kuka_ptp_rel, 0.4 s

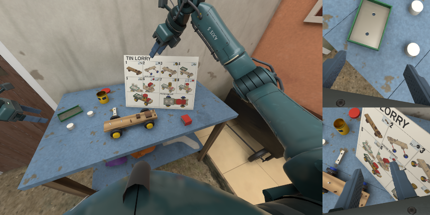R joints 85 21 -46 78 -110 90 3, 609 -69 321, 45 44 -77, 71 -71 1, 42. L joints 67 69 -64 61 -72 73 -59, 542 502 88, 37 -38 -85, -71 -70 1, 90. Torso joints 294. Base. Head -9 43. Camera 111 -12 467, 72 -11 -69, -16 -99 0

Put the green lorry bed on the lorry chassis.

R: PTP_REL {A1 0.06, A2 0.03, A3 0.01, A4 0.33, A5 -0.02, A6 0.12, A7 0.25}
L: PTP_REL {A1 -0.09, A2 0.25, A3 0.05, A4 0.25, A5 0.15, A6 -0.07, A7 -0.03}
SET_base({forward 35.6, left 10.6, turn_left -6.88})
